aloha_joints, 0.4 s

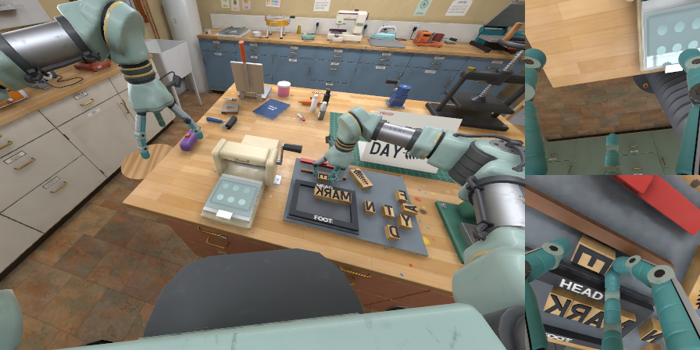R joints 82 49 -90 91 -126 100 -57, 528 -312 39, 0 0 -100, -37 -93 0, 35, tips 0 -56 146, 9 4 146, -9 5 146. L joints 111 37 -96 88 -114 120 -80, 531 217 264, 0 0 -100, 0 -100 0, 142, tips 0 82 147, 71 -41 147, -71 -41 147. Torso joints 387. Base. Camera 105 -7 560, 66 -6 -75, -9 -100 0
[1.940, 0.646, -1.682, 1.536, -1.993, 2.088, -1.390, 1.00, 0.000, 0.082, 0.147, 0.071, -0.041, 0.147, -0.071, -0.041, 0.147, 1.423, 0.860, -1.575, 1.587, -2.207, 1.750, -0.995, 0.24, 0.000, -0.056, 0.146, 0.009, 0.004, 0.146, -0.009, 0.005, 0.146, 0.387, 0.000, 0.000, 0.000]

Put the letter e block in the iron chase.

[1.940, 0.647, -1.682, 1.536, -1.993, 2.088, -1.390, 1.00, 0.000, 0.082, 0.147, 0.071, -0.041, 0.147, -0.071, -0.041, 0.147, 1.423, 0.861, -1.575, 1.587, -2.207, 1.749, -0.995, 0.21, 0.000, -0.048, 0.146, 0.009, 0.004, 0.146, -0.009, 0.005, 0.147, 0.387, 0.000, 0.000, 0.000]
